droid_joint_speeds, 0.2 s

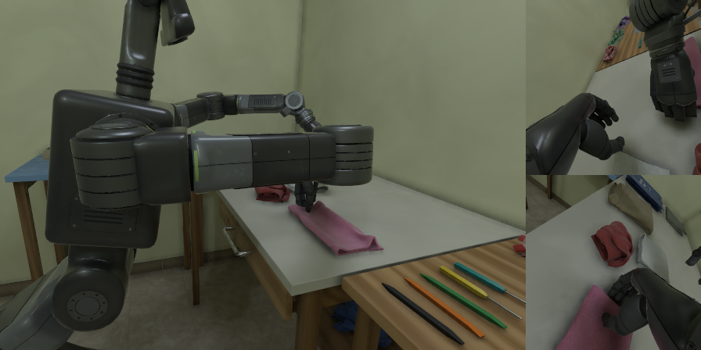R joints 102 2 -96 72 106 -58 -25, 499 139 817, 0 -13 -99, -1 99 -13, 31, tips 15 23 124, 21 69 125, 4 70 125, -12 70 122, -27 72 109. L joints 116 55 -101 84 117 -55 -28, 602 258 927, 6 -7 -100, -64 77 -9, 28, tips 15 -25 124, 21 -68 125, 4 -69 125, -12 -69 122, -28 -71 109. Torso joints 173. Base. Camera 136 -632 1139, 27 93 -26, 96 -27 4

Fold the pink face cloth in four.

[0.00, 0.00, 0.00, 0.00, 0.00, 0.00, 0.00, 0.68, -0.005, -0.001, 0.005, 0.000, 0.000, 0.000, 0.000, 0.000, 0.000, 0.000, 0.000, 0.000, 0.000, 0.000, 0.000, 0.00, 0.00, 0.00, 0.00, 0.00, 0.00, 0.00, 0.70, 0.000, 0.000, 0.000, 0.000, 0.000, 0.000, 0.000, 0.000, 0.000, 0.000, 0.000, 0.000, 0.000, 0.000, 0.000, 0.000, 0.000, 0.000, 0.00]
